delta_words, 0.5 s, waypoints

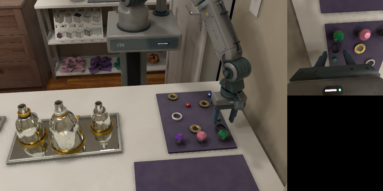R 297 711 726, 0 100 0, -99 0 -13, 54. Base. Camera 769, 0 63 77, 100 0 0

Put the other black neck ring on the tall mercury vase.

R down 36 near 1 tipaway 0 B500500500
